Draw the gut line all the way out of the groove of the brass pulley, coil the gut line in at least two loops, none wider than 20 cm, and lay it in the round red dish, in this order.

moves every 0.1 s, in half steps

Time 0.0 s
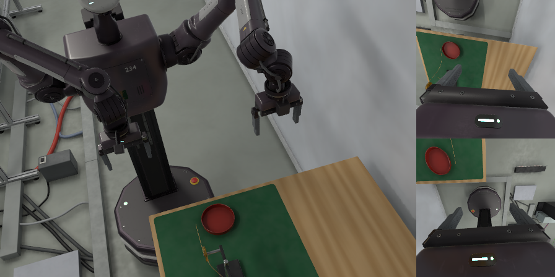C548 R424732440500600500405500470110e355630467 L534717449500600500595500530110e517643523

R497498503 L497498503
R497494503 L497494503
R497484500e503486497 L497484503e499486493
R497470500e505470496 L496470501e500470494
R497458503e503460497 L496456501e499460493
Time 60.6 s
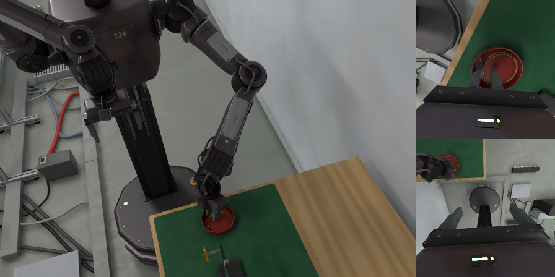C548 R424701440500600500405500470110e355599467 L480796427497600496568499427020e517704491

hold
L498498504502500499500
L495498507503500500500
L494498508503500500500
L494498508502500499500
hold
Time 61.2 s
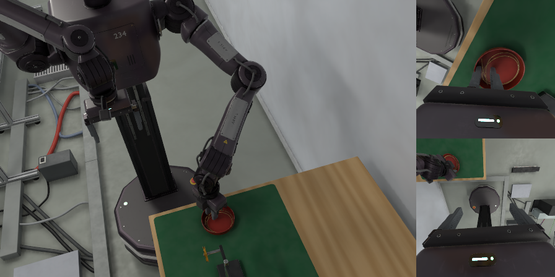C548 R424701440500600500405500470110e355599467 L479796428498600498568500427020e517704490

hold
hold
hold
L497498500502494499500
L496496498502488499500
L496494498500488500500
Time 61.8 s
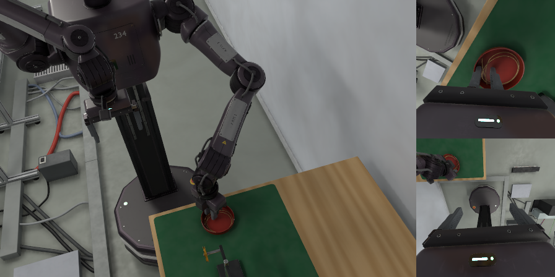C548 R424701440500600500405500470110e355599467 L479796428498600498572500431020e516704490

L497492500
L498492501500498500500
hold
hold
hold
L498494501
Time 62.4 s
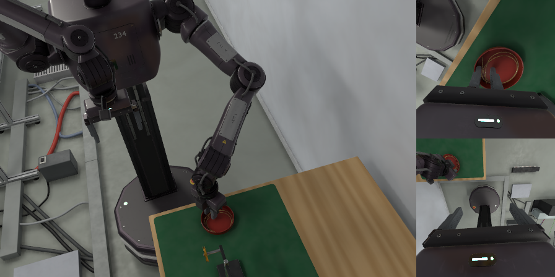C548 R424701440500600500405500470110e355599467 L479795428498600498574500432020e516704490

L498488501
L498484501
L500482503
L500474503e506482495
L497460503500500500520e512468490
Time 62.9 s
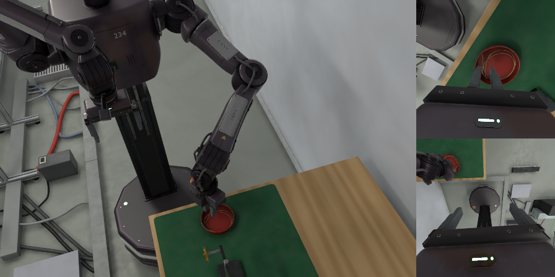C548 R424701440500600500405500470110e355599467 L479789428498600498574500432020e517702490

L498442501e517454486
L500428503500500500540e518444484
L498420501e518436484
L498424504e512436484
L497436503e508446488
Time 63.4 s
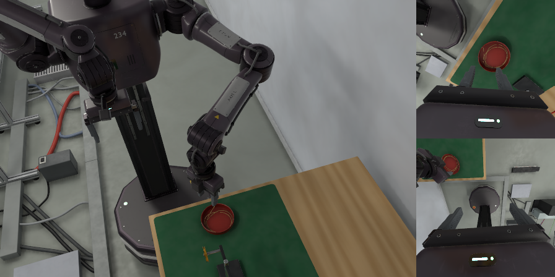C548 R424701440500600500405500470110e355599467 L479769428498600498574500432054e523686486

L498450501e504458489
L498474501e501474492
L498492501e498490494
Le495500494
hold
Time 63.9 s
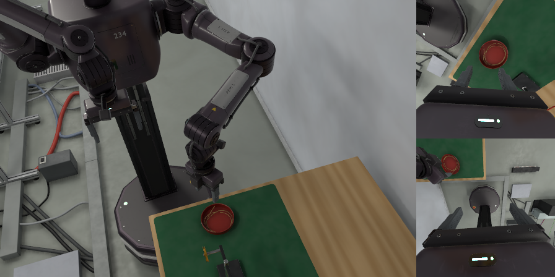C548 R424701440500600500405500470110e355599467 L479765428498600498574500432060e524680485

hold
hold
hold
hold
hold
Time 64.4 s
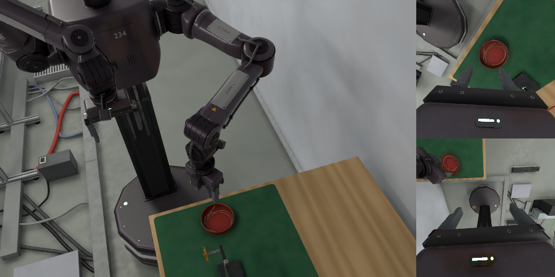C548 R424701440500600500405500470110e355599467 L479765428498600498574500432060e524680485

hold
hold
hold
hold
hold
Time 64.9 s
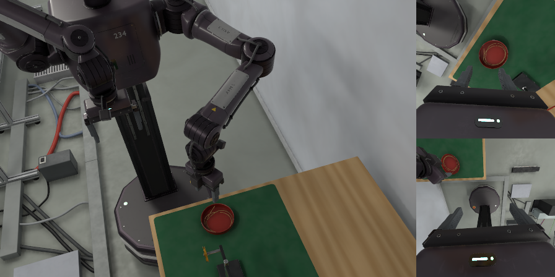C548 R424701440500600500405500470110e355599467 L479765428498600498574500432060e524680485

done
